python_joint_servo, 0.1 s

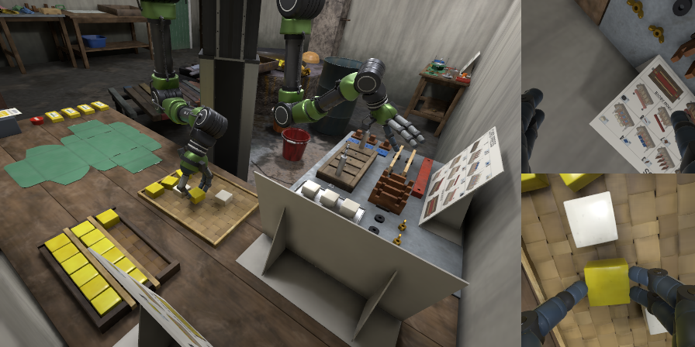R joints -34 -8 113 -38 -93 -108, 399 -86 58, 0 1 -100, -72 70 1, 41, tips 0 -30 145, 12 29 147, -12 29 147. L joints 36 1 134 -32 -110 -43, 416 548 287, 61 56 -56, -77 25 -59, 126, tips 0 75 145, 12 -74 147, -12 -74 147. Torso joints 650. Base. Camera 1061 21 622, -80 12 -58, 7 99 11
right.servo_j([-0.596, -0.147, 1.965, -0.671, -1.630, -1.881])
right.gripper.move(0.041)
right.move_thumb(0.000, -0.030, 0.145)
right.move_index(0.012, 0.029, 0.147)
right.move_middle(-0.012, 0.029, 0.147)
left.servo_j([0.629, 0.018, 2.344, -0.554, -1.923, -0.742])
left.gripper.move(0.126)
left.move_thumb(0.000, 0.075, 0.145)
left.move_index(0.012, -0.074, 0.147)
left.move_middle(-0.012, -0.074, 0.147)
torso.move(0.650)
base.move(0.000, 0.000, 0.000)

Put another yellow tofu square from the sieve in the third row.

right.servo_j([-0.505, -0.128, 2.044, -0.659, -1.648, -2.019])
right.gripper.move(0.026)
right.move_thumb(0.000, -0.023, 0.144)
right.move_index(0.012, 0.023, 0.146)
right.move_middle(-0.012, 0.022, 0.146)
